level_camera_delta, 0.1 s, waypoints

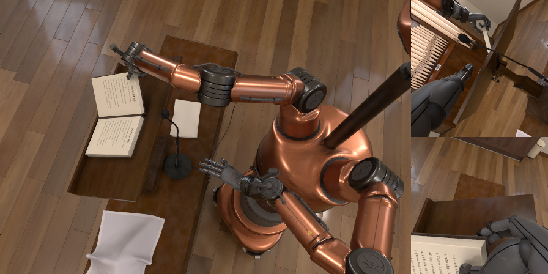R -188 1118 688, -49 86 -13, 58 43 69, 28, tips 12 20 104, 20 61 105, 5 60 105, -8 34 54. L 135 1097 297, -26 96 5, 81 25 -53, 26, tips 47 -87 62, 23 -122 80, 3 -129 86, -15 -121 81. Camera 2467, 7 93 37, 100 -7 0

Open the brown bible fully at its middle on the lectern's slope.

R519523510485517497499t500499500i500497499m500499500r500500501 L500500499500500500501t499499500i500500501m500500500r500500500
